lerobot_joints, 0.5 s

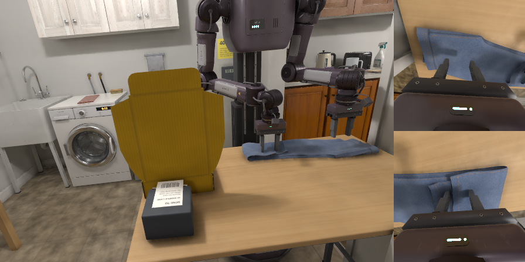R joints -11 7 -35 98 4 -85 39, 323 -45 26, -1 0 -100, -13 -99 0, 46. L joints -9 -9 19 104 -68 -95 47, 364 228 75, 0 0 -100, -1 -100 0, 50. Torso joints 882. Base. Camera 1115 -391 436, -93 7 -35, 10 99 -8
{"right_j1.pos": -10.9, "right_j2.pos": 6.9, "right_j3.pos": -35.1, "right_j4.pos": 97.9, "right_j5.pos": 4.2, "right_j6.pos": -85.3, "right_j7.pos": 38.7, "right_grip.pos": 42, "left_j1.pos": -9.1, "left_j2.pos": -8.5, "left_j3.pos": 18.6, "left_j4.pos": 103.7, "left_j5.pos": -67.6, "left_j6.pos": -95.4, "left_j7.pos": 47.0, "left_grip.pos": 45, "t1.pos": 882.3, "forward.pos": 0.0, "left.pos": 0.0, "turn_left.pos": 0.0}

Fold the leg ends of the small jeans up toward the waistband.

{"right_j1.pos": -10.6, "right_j2.pos": 6.7, "right_j3.pos": -35.1, "right_j4.pos": 96.7, "right_j5.pos": 4.2, "right_j6.pos": -84.5, "right_j7.pos": 38.7, "right_grip.pos": 42, "left_j1.pos": -9.0, "left_j2.pos": -8.5, "left_j3.pos": 18.6, "left_j4.pos": 103.6, "left_j5.pos": -67.6, "left_j6.pos": -95.5, "left_j7.pos": 46.9, "left_grip.pos": 45, "t1.pos": 882.1, "forward.pos": -0.1, "left.pos": -0.1, "turn_left.pos": 0.0}
